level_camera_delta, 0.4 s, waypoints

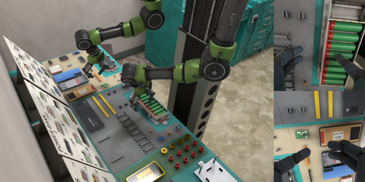R -214 778 986, -12 99 -7, -81 -14 -56, 33, tips 0 -26 130, 12 24 131, -12 24 131. L 40 819 812, 1 100 1, 83 -1 56, 72, tips 0 45 145, 12 -44 147, -12 -44 147. Base. Camera 1670, 1 67 74, 100 -2 0

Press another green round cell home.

R500501500500500500501t500500500i500500500m500500500 L500515499499500501501t500500500i500499500m500500500 B500500500
